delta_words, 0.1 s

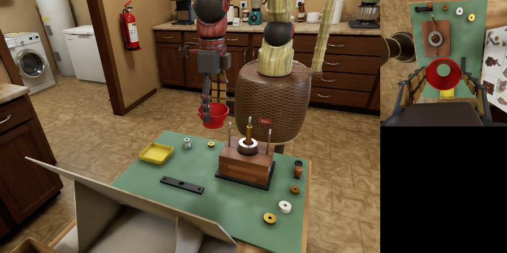R 51 325 643, 1 100 0, -42 1 -91, 92. Camera 1399, -3 51 86, 100 5 0

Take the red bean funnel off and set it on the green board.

R left 31 down 46 away 6 tipleft 1 close 10
